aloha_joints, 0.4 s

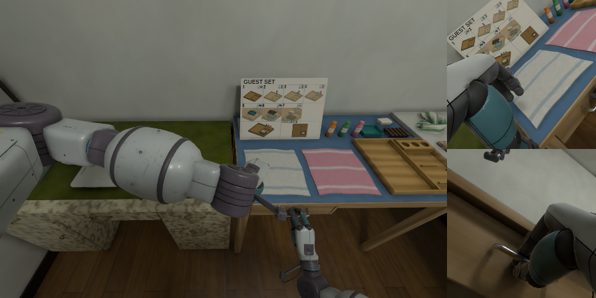R joints 15 45 -43 95 -114 -70 145, 540 -293 675, 97 1 -23, 23 -1 97, 0, tips 20 48 153, 29 62 154, 6 60 152. L joints 106 28 -102 134 25 -81 90, 525 -101 893, 13 -6 -99, -90 40 -15, 84, tips 21 -6 153, 30 -110 155, 5 -110 154. Torso joints 442. Base. Head 0 46. Camera 215 0 1398, 70 0 -72, 0 -100 0
[1.846, 0.493, -1.785, 2.334, 0.437, -1.418, 1.565, 0.70, 0.021, -0.006, 0.153, 0.030, -0.110, 0.155, 0.005, -0.110, 0.154, 0.270, 0.781, -0.759, 1.651, -1.990, -1.216, 2.534, 0.00, 0.020, 0.048, 0.153, 0.029, 0.062, 0.154, 0.006, 0.060, 0.152, 0.442, 0.000, 0.000, 0.000, -0.002, 0.800]

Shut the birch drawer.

[1.846, 0.493, -1.785, 2.334, 0.437, -1.418, 1.565, 0.71, 0.021, -0.005, 0.153, 0.030, -0.111, 0.155, 0.005, -0.109, 0.154, 0.271, 0.781, -0.759, 1.650, -1.989, -1.216, 2.533, 0.04, 0.020, 0.041, 0.153, 0.029, 0.074, 0.155, 0.006, 0.070, 0.153, 0.442, 0.000, 0.000, 0.000, -0.001, 0.800]
